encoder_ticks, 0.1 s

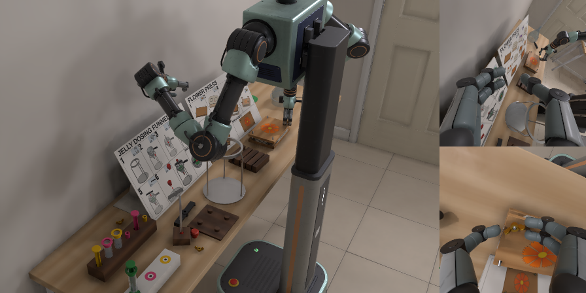R joints -48 40 109 30 -58 -97, 154 -395 51, 0 0 -100, -37 93 0, 36, tips 0 -27 129, 12 26 130, -12 26 131. L joints 2 30 124 83 -92 63, 399 134 387, 6 -80 -59, -89 -32 34, 25, tips 0 22 145, 12 -20 146, -12 -21 146. Torso joints 914. Base. Camera -539 1472 1229, 41 -72 -56, -87 -50 1
1499,2499,3289,2390,1394,942,36,0,-27,129,12,26,130,-12,26,131,2071,2386,3456,2993,1002,2759,25,0,22,145,12,-20,146,-12,-21,146,914,0,0,2048

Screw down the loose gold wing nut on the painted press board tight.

1500,2497,3289,2388,1393,613,29,0,-23,129,12,23,130,-12,23,130,2071,2386,3456,2993,1002,2759,26,0,22,145,12,-20,146,-12,-21,146,914,0,0,2048
